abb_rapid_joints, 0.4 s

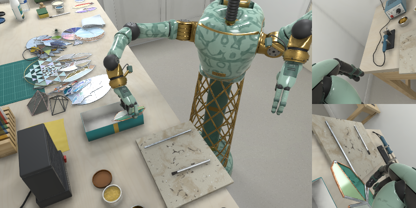R joints 107 58 70 72 -55 -58 -56, 482 -269 99, 10 -7 -99, 53 85 0, 29, tips 13 12 92, 13 68 92, 5 38 53. L joints 171 34 26 102 -55 -54 36, 416 202 267, 0 0 -100, -100 0 0, 81, tips 13 10 103, 18 -89 104, 3 -89 105. Torso joints 712. Camera 1049 79 791, -66 -27 -70, -36 93 -3
T_ROB_R: MoveAbsJ [106.9,57.6,70.0,71.7,-54.7,-58.4,-56.0], vmax, fine, tool0;
T_ROB_R: g_MoveTo 28.7;
T_ROB_R: Set_thumb [13.2,11.6,91.9];
T_ROB_R: Set_index [13.1,68.0,91.7];
T_ROB_R: Set_middle [5.2,37.7,52.7];
T_ROB_L: MoveAbsJ [171.0,34.0,26.4,101.9,-55.3,-54.4,35.9], vmax, fine, tool0;
T_ROB_L: g_MoveTo 80.6;
T_ROB_L: Set_thumb [12.7,10.3,103.3];
T_ROB_L: Set_index [17.8,-89.0,104.3];
T_ROB_L: Set_middle [3.5,-89.5,105.3];
Set_torso [711.9];

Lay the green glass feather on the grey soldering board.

T_ROB_R: MoveAbsJ [109.4,48.0,65.5,78.9,-58.8,-48.0,-39.3], vmax, fine, tool0;
T_ROB_R: g_MoveTo 13.4;
T_ROB_R: Set_thumb [13.3,22.6,89.6];
T_ROB_R: Set_index [14.6,56.2,88.6];
T_ROB_L: MoveAbsJ [171.0,34.0,26.4,102.0,-55.3,-54.4,35.9], vmax, fine, tool0;
